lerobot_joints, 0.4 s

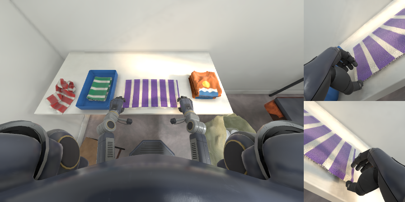R joints 11 -30 -5 112 18 -21 -23, 402 -192 34, 43 2 -90, 90 3 43, 36, tips 15 21 124, 21 73 126, 4 73 125, -13 73 122, -27 75 109. L joints 23 -31 -10 112 30 -25 -41, 401 197 34, 42 -1 -91, -91 3 -42, 37, tips 15 -21 124, 21 -72 125, 4 -72 125, -12 -72 122, -27 -75 109. Torso joints 624. Base. Head 0 62. Camera 95 0 666, 47 0 -88, 0 -100 0
{"right_j1.pos": 11.0, "right_j2.pos": -30.4, "right_j3.pos": -5.0, "right_j4.pos": 112.3, "right_j5.pos": 18.0, "right_j6.pos": -21.3, "right_j7.pos": -22.8, "right_grip.pos": 38, "right_thumb_x.pos": 15.2, "right_thumb_y.pos": 21.5, "right_thumb_z.pos": 124.2, "right_index_x.pos": 21.2, "right_index_y.pos": 72.7, "right_index_z.pos": 125.7, "right_middle_x.pos": 3.8, "right_middle_y.pos": 72.7, "right_middle_z.pos": 125.4, "right_ring_x.pos": -12.5, "right_ring_y.pos": 72.9, "right_ring_z.pos": 121.6, "right_little_x.pos": -27.5, "right_little_y.pos": 75.1, "right_little_z.pos": 108.9, "left_j1.pos": 23.4, "left_j2.pos": -31.2, "left_j3.pos": -10.1, "left_j4.pos": 112.4, "left_j5.pos": 30.2, "left_j6.pos": -24.6, "left_j7.pos": -40.6, "left_grip.pos": 38, "left_thumb_x.pos": 15.2, "left_thumb_y.pos": -20.7, "left_thumb_z.pos": 124.4, "left_index_x.pos": 20.9, "left_index_y.pos": -72.3, "left_index_z.pos": 125.2, "left_middle_x.pos": 4.0, "left_middle_y.pos": -72.3, "left_middle_z.pos": 125.5, "left_ring_x.pos": -12.5, "left_ring_y.pos": -72.4, "left_ring_z.pos": 122.0, "left_little_x.pos": -27.3, "left_little_y.pos": -74.8, "left_little_z.pos": 109.4, "t1.pos": 624.1, "forward.pos": 0.0, "left.pos": 0.0, "turn_left.pos": 0.0, "pan.pos": -0.1, "tilt.pos": 61.9}

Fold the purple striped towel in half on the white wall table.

{"right_j1.pos": 13.4, "right_j2.pos": -29.6, "right_j3.pos": -6.9, "right_j4.pos": 114.4, "right_j5.pos": 15.6, "right_j6.pos": -25.3, "right_j7.pos": -21.3, "right_grip.pos": 38, "right_thumb_x.pos": 15.1, "right_thumb_y.pos": 21.6, "right_thumb_z.pos": 124.2, "right_index_x.pos": 21.1, "right_index_y.pos": 72.6, "right_index_z.pos": 125.7, "right_middle_x.pos": 3.8, "right_middle_y.pos": 73.3, "right_middle_z.pos": 125.3, "right_ring_x.pos": -12.2, "right_ring_y.pos": 73.3, "right_ring_z.pos": 121.3, "right_little_x.pos": -27.9, "right_little_y.pos": 74.3, "right_little_z.pos": 109.4, "left_j1.pos": 22.7, "left_j2.pos": -30.3, "left_j3.pos": -10.5, "left_j4.pos": 114.5, "left_j5.pos": 24.3, "left_j6.pos": -27.7, "left_j7.pos": -34.3, "left_grip.pos": 38, "left_thumb_x.pos": 15.4, "left_thumb_y.pos": -20.1, "left_thumb_z.pos": 124.3, "left_index_x.pos": 20.8, "left_index_y.pos": -72.3, "left_index_z.pos": 125.2, "left_middle_x.pos": 4.0, "left_middle_y.pos": -72.2, "left_middle_z.pos": 125.7, "left_ring_x.pos": -12.4, "left_ring_y.pos": -72.5, "left_ring_z.pos": 121.9, "left_little_x.pos": -27.2, "left_little_y.pos": -74.9, "left_little_z.pos": 109.4, "t1.pos": 624.0, "forward.pos": 0.0, "left.pos": 0.0, "turn_left.pos": 0.0, "pan.pos": -0.1, "tilt.pos": 61.9}
